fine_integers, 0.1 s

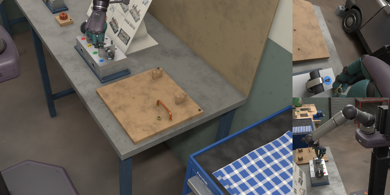R 501 54 117, 1 0 -100, -74 -68 -1, 5, tips 14 35 124, 24 53 125, 6 56 125, -10 43 56, -22 42 51. Base. Camera -12 -1066 971, 41 60 -69, 85 -53 3
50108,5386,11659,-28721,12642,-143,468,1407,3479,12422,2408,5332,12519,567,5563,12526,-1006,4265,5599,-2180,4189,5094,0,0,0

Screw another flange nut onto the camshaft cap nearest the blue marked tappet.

50075,5290,11757,-27718,14759,19,910,1507,3179,12422,2407,5632,12519,567,5863,12526,-1054,4216,5660,-2142,4188,5090,1,25,6
